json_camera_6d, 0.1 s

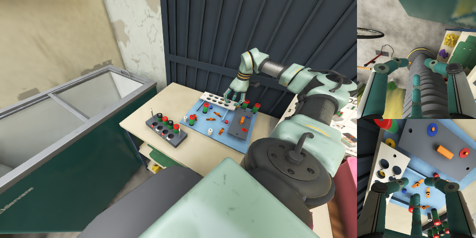R 321 -107 710, -1 67 75, -55 62 -56, 39, tips 0 -28 147, 24 14 147, -24 14 146. L -483 214 249, 0 68 73, -13 -72 68, 39, tips 0 28 146, 24 -14 147, -24 -13 146. Base. Head -37 47. Camera 1392, 0 -68 -73
{"right": {"position": [0.321, -0.107, 0.710], "rotation": [0.838, 0.411, -0.358, -0.545, 0.623, -0.561], "gripper": 0.039, "thumb": [0.000, -0.028, 0.147], "index": [0.024, 0.014, 0.147], "middle": [-0.024, 0.014, 0.146]}, "left": {"position": [-0.483, 0.214, 0.249], "rotation": [-0.991, 0.096, -0.092, -0.133, -0.723, 0.678], "gripper": 0.039, "thumb": [0.000, 0.028, 0.146], "index": [0.024, -0.014, 0.147], "middle": [-0.024, -0.013, 0.146]}, "base": [0.000, 0.000, 0.000], "head": [-0.649, 0.819]}

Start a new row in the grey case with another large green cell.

{"right": {"position": [0.350, -0.115, 0.721], "rotation": [0.694, 0.538, -0.478, -0.720, 0.517, -0.463], "gripper": 0.039, "thumb": [0.000, -0.027, 0.146], "index": [0.024, 0.014, 0.147], "middle": [-0.024, 0.014, 0.146]}, "left": {"position": [-0.483, 0.214, 0.249], "rotation": [-0.991, 0.096, -0.092, -0.133, -0.723, 0.678], "gripper": 0.040, "thumb": [0.000, 0.027, 0.147], "index": [0.024, -0.014, 0.147], "middle": [-0.024, -0.013, 0.146]}, "base": [0.000, 0.000, 0.000], "head": [-0.647, 0.818]}
